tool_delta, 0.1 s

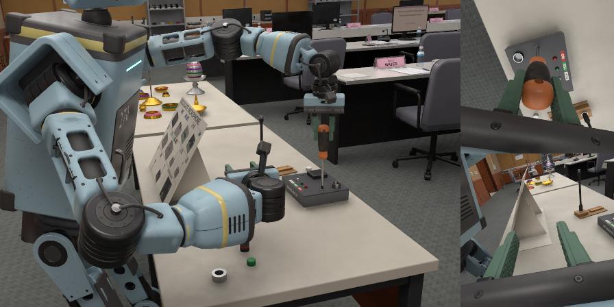R 10 387 1009, -23 5 97, 97 0 23, 50. L 255 394 1262, 1 100 1, -98 1 22, 32. Base. Camera 608, -1 33 94, 100 4 0

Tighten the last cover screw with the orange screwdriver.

R500501500 L499501504501501558469 B500500500
